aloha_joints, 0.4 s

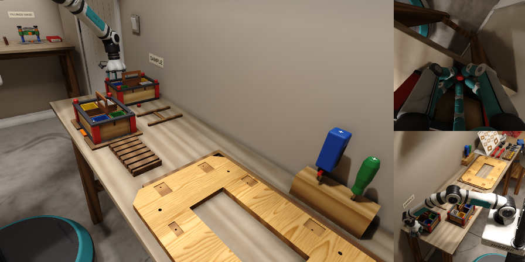R joints -17 68 62 -13 56 59, 699 143 20, -4 -20 -98, 83 -55 8, 25, tips 0 -21 147, 20 -7 146, 12 17 146, -12 17 146, -19 -7 147. Torso joints 798. Base. Camera 19 -942 484, 68 53 -51, 64 -77 7
[-0.289, 1.187, 1.091, -0.224, 0.970, 1.022, 0.16, 0.000, -0.021, 0.147, 0.020, -0.007, 0.146, 0.012, 0.017, 0.146, -0.012, 0.017, 0.146, -0.019, -0.007, 0.147, 0.798, 0.000, 0.000, 0.000]

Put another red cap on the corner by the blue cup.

[-0.267, 1.173, 1.126, -0.137, 0.902, 0.950, 0.16, 0.000, -0.021, 0.147, 0.020, -0.007, 0.146, 0.012, 0.017, 0.145, -0.013, 0.017, 0.146, -0.020, -0.006, 0.147, 0.798, 0.000, 0.000, 0.000]
